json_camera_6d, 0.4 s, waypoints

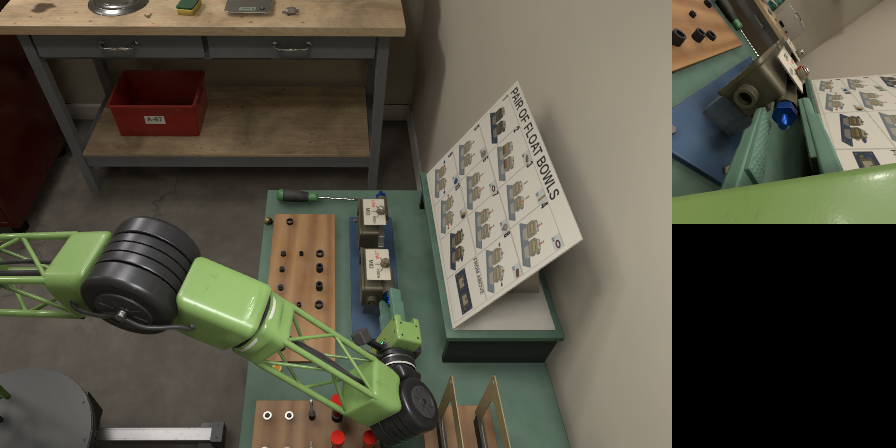R 105 141 1049, -2 -69 73, 37 -68 -63, 32. Base. Camera 1866, 1 -67 -75
{"arm": {"position": [0.105, 0.141, 1.049], "rotation": [-0.929, -0.259, -0.264, 0.369, -0.680, -0.634], "gripper": 0.032}, "base": [0.000, 0.000, 0.000]}

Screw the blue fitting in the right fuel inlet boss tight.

{"arm": {"position": [0.105, 0.141, 1.049], "rotation": [-0.963, 0.209, 0.172, -0.270, -0.699, -0.662], "gripper": 0.032}, "base": [0.000, 0.000, 0.000]}
